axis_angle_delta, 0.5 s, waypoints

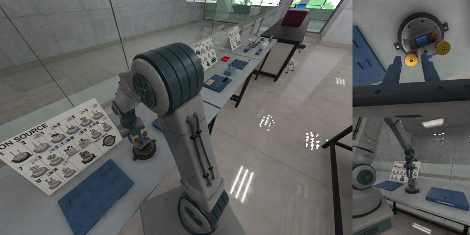R 442 171 146, 1 0 -100, 23 -97 0, 36. Base. Camera -1 120 699, 65 -26 -71, -37 -93 0

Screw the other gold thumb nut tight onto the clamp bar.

position: 0.0 0.0 0.0; rotation: -0.01 0.00 1.00 60.6
base: 0.0 0.0 0.0
